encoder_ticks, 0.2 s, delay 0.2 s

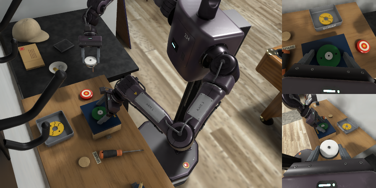R joints 110 76 -123 110 -35 32 -122, 486 -204 186, 19 74 -64, 97 -25 0, 60. L joints 58 32 -75 108 -66 -55 -48, 506 33 76, 56 -12 -82, -21 -98 0, 98. Torso joints 790. Base. Camera 681 708 1047, -32 -57 -76, -93 36 12
3294,2917,653,3296,1653,2407,665,60,2703,2410,1190,3276,1293,1418,1500,98,790,0,0,2048

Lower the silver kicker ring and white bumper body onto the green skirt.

3294,2918,652,3296,1654,2407,664,50,2713,2409,1204,3303,1226,1420,1562,98,790,0,0,2048
